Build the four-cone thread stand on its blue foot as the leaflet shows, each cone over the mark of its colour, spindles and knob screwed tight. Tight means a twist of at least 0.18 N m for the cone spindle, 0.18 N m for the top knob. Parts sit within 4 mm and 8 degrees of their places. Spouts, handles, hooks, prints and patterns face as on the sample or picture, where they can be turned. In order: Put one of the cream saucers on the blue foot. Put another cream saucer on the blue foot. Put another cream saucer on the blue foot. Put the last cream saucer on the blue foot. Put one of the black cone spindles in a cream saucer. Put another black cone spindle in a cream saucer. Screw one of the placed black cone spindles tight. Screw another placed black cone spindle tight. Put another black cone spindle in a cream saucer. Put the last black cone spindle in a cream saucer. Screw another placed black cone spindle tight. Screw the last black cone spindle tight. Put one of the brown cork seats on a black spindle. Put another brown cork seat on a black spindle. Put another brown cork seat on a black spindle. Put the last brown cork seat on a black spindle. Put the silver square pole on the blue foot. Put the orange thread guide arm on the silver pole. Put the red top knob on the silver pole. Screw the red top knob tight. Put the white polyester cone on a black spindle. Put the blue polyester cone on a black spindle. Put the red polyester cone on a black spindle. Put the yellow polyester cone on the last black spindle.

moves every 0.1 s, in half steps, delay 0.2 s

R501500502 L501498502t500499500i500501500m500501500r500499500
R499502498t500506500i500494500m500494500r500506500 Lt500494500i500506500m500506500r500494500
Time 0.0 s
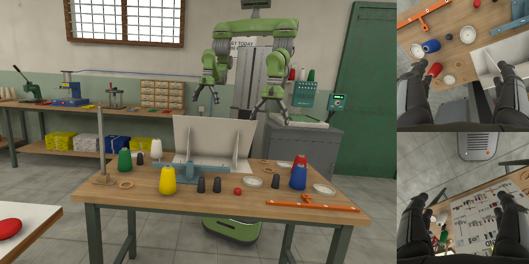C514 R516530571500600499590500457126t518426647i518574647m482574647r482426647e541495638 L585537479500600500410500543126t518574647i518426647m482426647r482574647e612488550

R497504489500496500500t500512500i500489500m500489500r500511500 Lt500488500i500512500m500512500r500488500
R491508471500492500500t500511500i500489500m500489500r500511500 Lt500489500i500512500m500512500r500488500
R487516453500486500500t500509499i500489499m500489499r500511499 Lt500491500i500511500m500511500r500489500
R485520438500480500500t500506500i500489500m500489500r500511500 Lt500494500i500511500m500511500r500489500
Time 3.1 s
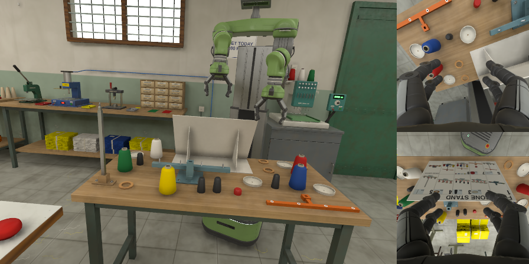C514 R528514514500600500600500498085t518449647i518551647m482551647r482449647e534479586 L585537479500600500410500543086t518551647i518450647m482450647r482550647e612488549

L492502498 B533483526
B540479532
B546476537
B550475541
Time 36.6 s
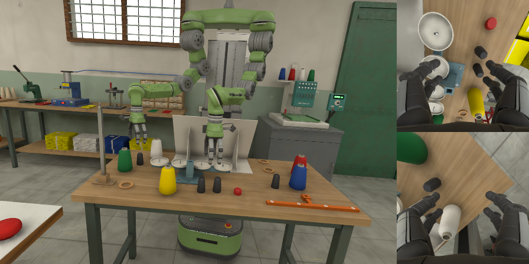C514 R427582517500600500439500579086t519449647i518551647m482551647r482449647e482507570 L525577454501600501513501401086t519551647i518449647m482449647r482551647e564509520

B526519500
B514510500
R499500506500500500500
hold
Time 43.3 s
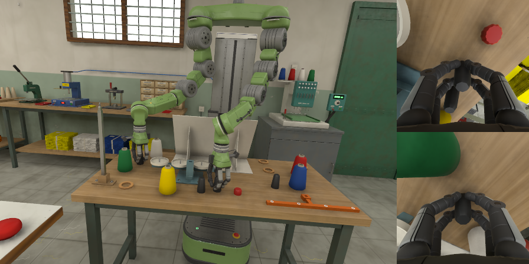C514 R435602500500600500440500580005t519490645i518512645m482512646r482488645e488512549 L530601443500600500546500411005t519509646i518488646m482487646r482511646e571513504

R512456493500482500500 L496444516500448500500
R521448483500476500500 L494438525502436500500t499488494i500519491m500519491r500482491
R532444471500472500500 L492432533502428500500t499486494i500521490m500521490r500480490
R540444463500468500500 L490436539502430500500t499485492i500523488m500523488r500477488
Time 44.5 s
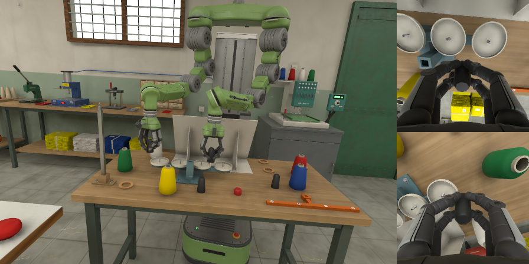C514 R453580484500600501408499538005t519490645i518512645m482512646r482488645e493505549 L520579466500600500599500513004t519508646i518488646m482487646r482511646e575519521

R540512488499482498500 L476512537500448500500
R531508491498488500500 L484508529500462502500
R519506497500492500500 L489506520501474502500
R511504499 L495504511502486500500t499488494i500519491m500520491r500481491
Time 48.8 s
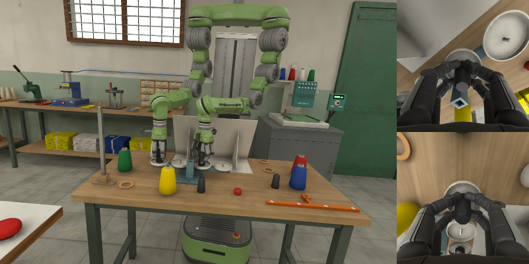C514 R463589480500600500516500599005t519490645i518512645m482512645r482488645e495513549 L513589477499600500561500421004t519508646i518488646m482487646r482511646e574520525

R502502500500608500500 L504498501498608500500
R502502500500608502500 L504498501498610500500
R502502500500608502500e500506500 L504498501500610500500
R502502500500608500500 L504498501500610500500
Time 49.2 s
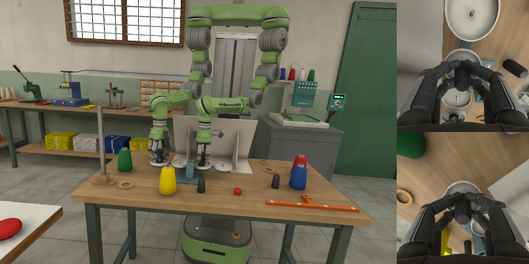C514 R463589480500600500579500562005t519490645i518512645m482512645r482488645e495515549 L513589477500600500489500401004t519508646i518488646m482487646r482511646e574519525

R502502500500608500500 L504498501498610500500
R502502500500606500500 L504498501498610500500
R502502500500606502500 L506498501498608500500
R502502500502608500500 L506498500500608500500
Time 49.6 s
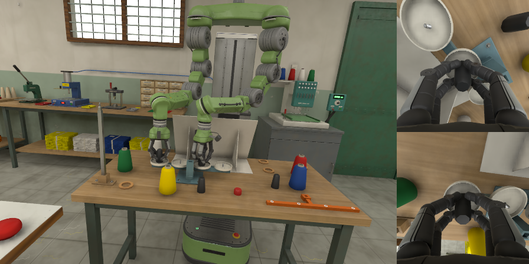C514 R463589480500600500600500491005t519490645i518512645m482512645r482488645e495516549 L513589477500600500422500437004t520508646i518488646m482488646r482511646e574517524

R502502500502606500500t499514494i501479490m501478489r501521490 L504498499500608500500
R502502500500606500500i501479490m501478489r501521490 L504498499498608500500
R502502500500608502500i501479490m501478489r501521490 L504498499498610500500
R502502500500608500500i501479490m501478489r501521490 L504498499498610500500
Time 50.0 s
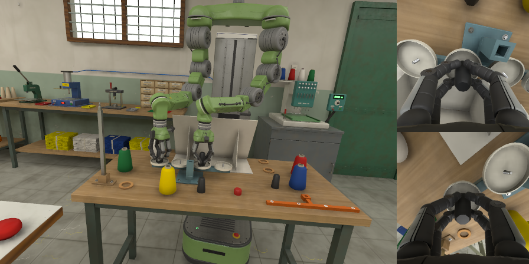C514 R463589480500600500574500433005t519490646i518511645m482512645r482488645e495517549 L513589477500600501400500499004t520509646i518489646m482488646r482512646e574517524

R502502500500608500500i501479490m501478489r501521490 L504498499500610500500
R502502500500608500500i501479490m501478489r501521490 L504498499500610500500
R501502502500606500500i501479490m501478489r501521490 L504498499500608500500
R501502502500608500500i501479490m501478489r501521490 L504498499498610500500
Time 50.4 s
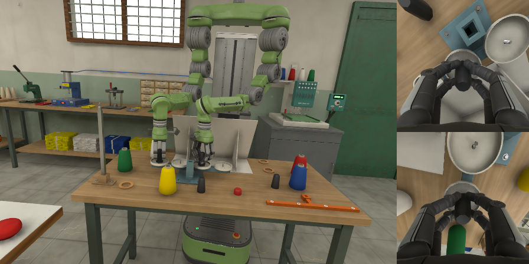C514 R463589480500600500498500400005t519490646i518511645m482512645r482488645e495519549 L513589477500600500435500576004t520509646i518489646m482488646r482512646e574515524

R502502500500608500500i501479490m501478489r501521490 L504498499498608500500
R502502500500580500500i501479490m501478489r501521490 L504498499500582500500
R501502502500540500500i501479490m501478489r501521490 L504498499500540500500
Ri501479490m501478489r501521490
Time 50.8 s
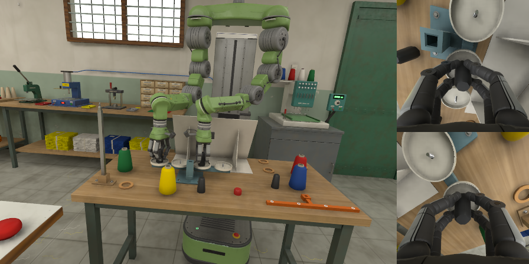C514 R463589480500600500435500424005t519490646i518511645m482512645r482488645e495521550 L513589477500600500500500600004t520508646i518488646m482488646r482512646e574514524

Rt498514493i502479490m501478489r501521490
R502498500i502479490m502478489r502521490 L502498500500500500500
Ri502479490m502478489r502521490
Ri502479490m502478489r502521490
Ri502479490m502478489r502521490
Ri502479490m502478489r502521490
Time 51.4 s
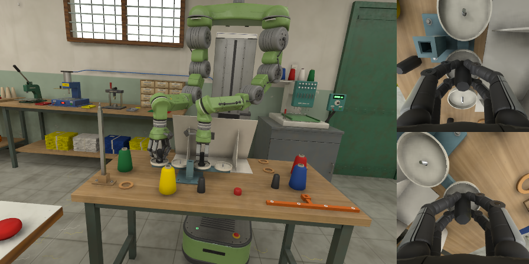C514 R463589480500600500431500427005t519490646i518511646m482512645r482488645e495521550 L513589477500600500506500600004t520508646i518489646m482488646r482512646e574514524

Ri502479490m502478489r502521490
Ri502479490m502478489r502521490
Ri502479490m502478489r502521490
Ri502479490m502478489r502521490
Rt499509496i501486494m501485494r501514494 Lt499486492i500521489m500521489r500478489
R501500502t500502499i500497499m500496499r500504499 L504498501t499494496i500513494m500513494r500487494
R501502502t500499500i500501500m500501500r500499500 L504498501500498500500t499505500i500499499m500499499r500501499
R501502502500498500500t500499500i500501500m500501500r500499500 Lt499512501i500491501m500491501r500509501
Rt500498500i500502500m500502500r500499500 L504498501500498500500t499512501i500490501m500490501r500509501
Rt500498500i500502500m500503500r500498500 L503498503500498500500t499511501i500490501m500490501r500509501
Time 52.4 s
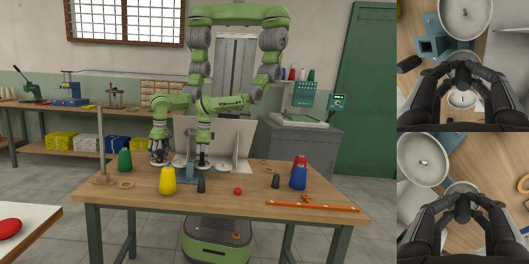C514 R463589480500600500432500427009t519488646i518513646m482513646r482486646e495521550 L513589477500600500505500600011t519513646i518487646m482486646r482515646e573514524

R501502502500486500500t499492500i500507500m500508500r500493500 L501498502500486500500t499504500i500495500m500496500r500504500
R501502502500448500500t499491500i500509500m500509500r500491500 L501498502500446500500t499500500i500499500r500501500
R502500500500410500500t499492501i500510501m500509501r500492501 L500500502500410500500t500498500m500501500
R502498500500392500500t500497501i500504501m500503501r500498501 L501500502500392500500i500501500r500499500
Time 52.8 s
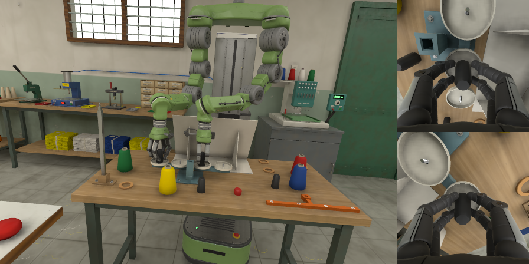C514 R463590480500600500444500417021t519481646i518518646m482519646r482481646e495521550 L514589477500600500489500599029t518523647i518478647m482478646r482522647e574514524

R503498503500392500500i500500501m500500501 L501498502500390500500
R501498502500392500500t500501500i500498500m500498500 L504498501500388500500
R501500502500390500500 L502498500500388500500
R502498500500390500500 L501500502500388500500
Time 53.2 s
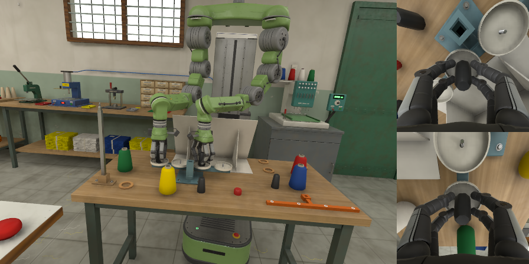C514 R463590480500600500516500401027t519478647i518522647m482522647r482478647e495520550 L513589477500600500422500563027t518521647i518479647m482479647r482521647e574515524

R504498501500390500500 L501500502498388500500
R502498500500390500500 L502500500498388500500
R502498500500390500500 L502498500500388500500
R501498502500392500500 L502498500500390502500
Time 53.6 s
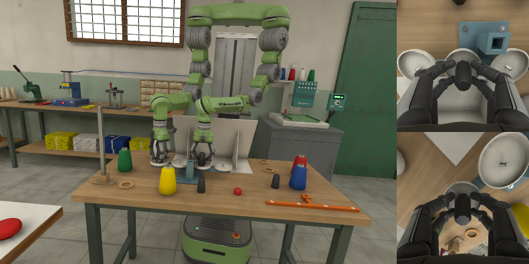C514 R463590480500600500581500442026t518479647i518521647m482521646r482479647e495518549 L513589477500600500401500489027t518521647i518479647m482479647r482521647e574517524

R501498502500390500500 L501498502500388500500
R501500502500392500500 L501498502500390500500
R502498500500392500500 L501498502500390500500
R502498500500392500500e499488498 L502500500500390500500
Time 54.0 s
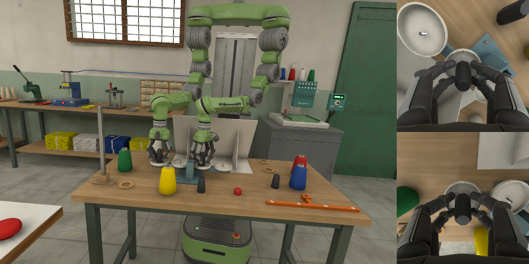C514 R463590480500600500600500506026t518479647i518521647m482521646r482479647e495518549 L513589477500600500431500428026t518521647i518479647m482479647r482521647e574518525

R502498500500390500500 L502500500500388500500
R501500502500390500500 L502500500500388500500
R501500502500392500500 L501500502500388500500
R501498502498392500500 L501498502500390500500
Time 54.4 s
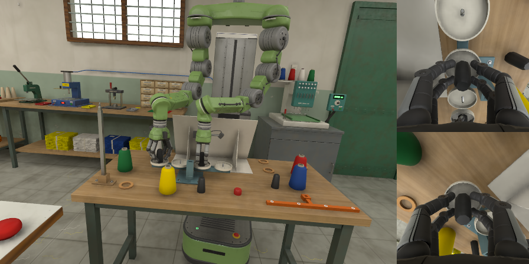C514 R463590480500600500567500574026t518479647i518521647m482521646r482479647e495515549 L513589477500600500502500400026t518521647i518479647m482479647r482521647e574518524

R502498500500390500500 L503498503500388500500
R502498500500390500500 L502498500500388500500
R502498500500390500500 L502498500500388500500
R501498502500390500500 L502498500500388500500
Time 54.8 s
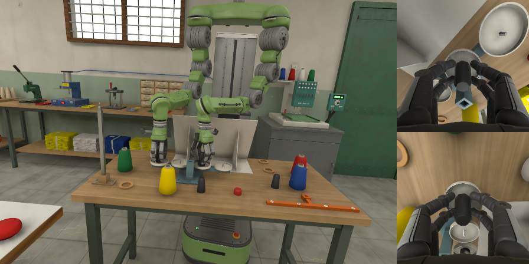C514 R463590480500600500497500600026t518479647i518521647m482521646r482479647e495514549 L513589478500600500573500431026t518521647i518479647m482479647r482521647e574519525

R501498502500392500500e499484498 L502500500500388500500e500504500
R503498503500392500500 L501500502500388502500
R501498502500392500500 L501498502500390502500
R502498500500390500500 L501498502500390500500
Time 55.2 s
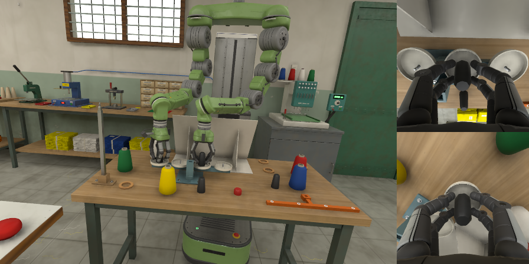C514 R463590480500600500421500562026t518479647i518521647m482521646r482479647e495511548 L513589477500600500599500514026t518521647i518479647m482479647r482521647e574520525

R502498500500404498500 L502498500500402500500
R502498500500442500500 L502498500500440500500
R501498502500478500500
hold
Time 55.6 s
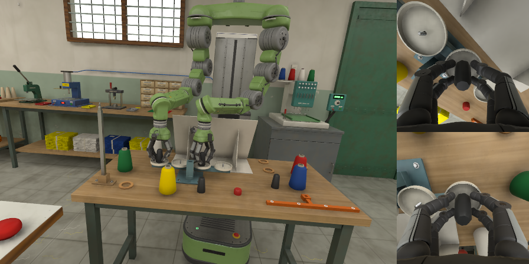C514 R463590480500600500400500503026t518479647i518521647m482521646r482479647e495510548 L513589477500600500571500570026t518521647i518479647m482479647r482521647e574521525

hold
R501500502500502500500t500505500i500496500m500496500r500504500 L501500502t500496500i500504500m500504500r500496500
Rt500506500i500495500m500495500r500505500 Lt500495500i500505500m500505500r500495500
R502498500500502500500t500506500r500505500 L501500502500502500500t500495500i500505500m500505500r500495500
R502498500t500506500i500495500m500495500r500505500 Lt500495500i500505500m500505500r500495500
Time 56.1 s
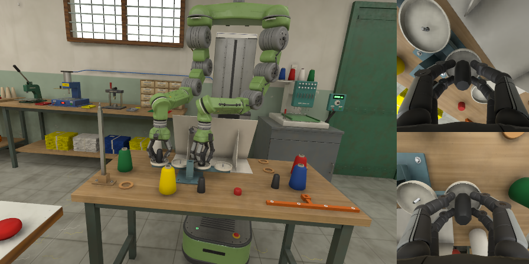C514 R463590480500600500400500502022t518481647i518520647m482520646r482480647e495510548 L513589477500600500570500571023t518519647i518480647m482480647r482520647e574521525

R502498500500502500500t500506500i500495500m500495500r500505500 L501500502500502500500t500495500i500505500m500505500r500495500
R501498502500510500500t500501500i500495500m500495500r500505500 L501500502500510500500t500495500i500505500m500505500r500495500
R501498502500544502500t500504498i500496498m500496498r500505498 L501500502500546500500t500500499i500501500m500500499r500497500
R501500502500582502500t500510495i500487494m500487494r500513494 L504500501500584500500t500494497i500509496m500510496r500490496
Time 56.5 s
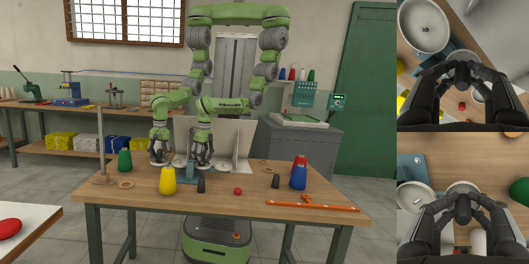C514 R463590480500600500400500503013t519486647i518516647m482515647r482485647e495510548 L513589478500600500571500570014t518514647i518485647m482485647r482515647e574521525

R502500500500604500500t500517492i500479490m500479490r500521490 L504500501500606500500t500488494i500518491m500518491r500482491
R500498502498610500500t500518491i500477488m500477489r500523488 L501500502500610500500t500483492i500525487m500525488r500476487
R501496502500610502500i500478489r500522489 L501498502500612500500
R502496500500610502500i500478489m500479490 L501498502500612502500i500523489
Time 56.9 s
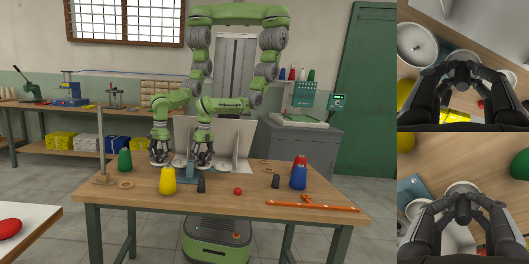C514 R463590480500600500413500549009t519488646i518513646m482512645r482488646e495511548 L513589478500600500596500528009t519511646i518487646m482486646r482512646e574520525

R502496500500610500500m500480490 L501496502500612502500
R500496500500610500500 L503496503500612500500
R500496500500610502500 L501496502500612500500
R501496502500610502500 L501496502500612500500
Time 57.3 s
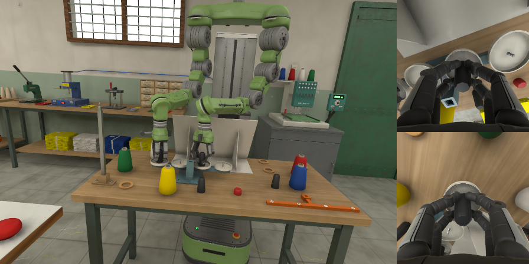C514 R463590480501600500482500598007t519489646i518513646m482511645r482488646e495514549 L513589477500600500582500443005t519509645i518488646m482488646r482512646e574520525

R501496502500610502500 L503496503500612500500
R500496502500610502500 L503496503498612500500
R500496502500610502500 L503496503498612500500
R501496502500610502500 L503496503500612500500
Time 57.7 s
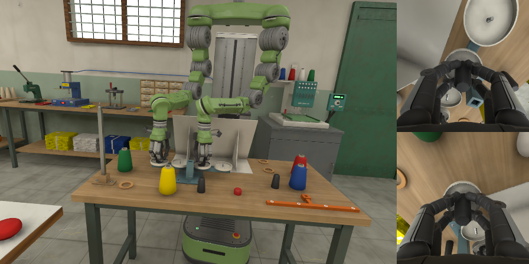C514 R463590480500600500548500588007t519489646i518513646m482511645r482488646e495515549 L513590477500600500527500404005t519509645i518488646m482488646r482512646e574519524

R501496502500608500500 L503496503500612500500
R501496502500608500500 L503496503500610500500
R501496502500610502500 L501496502500610500500
R501496502501610502500 L501496502500612500500
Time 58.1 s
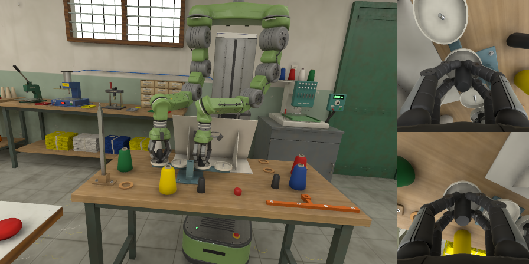C514 R463590480500600500596500529007t519489646i518513646m482511645r482489646e495517549 L513590477500600500450500413005t519510645i518489646m482488645r482512646e574518525

R501496502500610500500 L503496503500612502500
R501496502500608500500 L503496503500612502500
R501496502500610500500 L501496502500612500500
R501496502500610500500 L501496502500612500500
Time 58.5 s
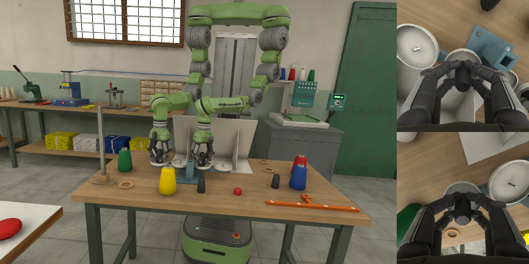C514 R463590480500600500584500446007t519489646i518513646m482511645r482489646e495519550 L513590477500600500401500483005t520510645i518489646m482489645r482512646e574517525

R501496502500610500500 L501496502500612500500
R501496502500608500500 L503496503500610502500
R501496502500608500500 L503496503500610502500
R502496500500610500500 L503496503500612500500
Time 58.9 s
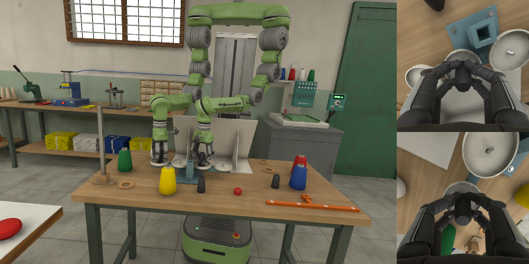C514 R463590480500600500521500402007t520489646i518513646m482511645r482489646e495520550 L513590477500600500419500559005t520509645i518489646m482488646r482512646e574516524

R502496500502610500500 L501496502500612500500
R502494500500602500500 L503496503500604500500
R501494502500566502500t498516493i501477489m501480490r501521489 L503496503500566500500
Ri501477489m501480490r501521489 L503496503500526500500
